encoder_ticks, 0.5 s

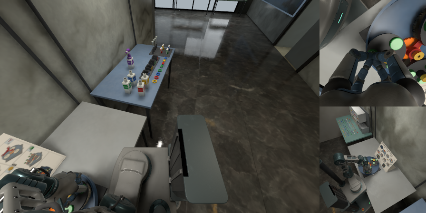R joints -82 102 -8 139 0 50 -20, 309 84 136, 0 0 -100, 100 0 0, 4, tips 0 -12 156, 10 0 156, 0 11 156, -10 0 156. Torso joints 579. Base. Head -90 52. Camera -60 88 744, 0 -62 -79, -100 0 0
1113,3210,1955,3624,2045,2612,1826,4,0,-12,156,10,0,156,0,11,156,-10,0,156,579,0,0,2048,1025,2639

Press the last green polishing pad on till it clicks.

1063,3251,2022,3612,2045,2557,1834,0,0,-2,151,-6,0,147,0,-5,147,5,0,147,579,0,0,2048,1027,2638
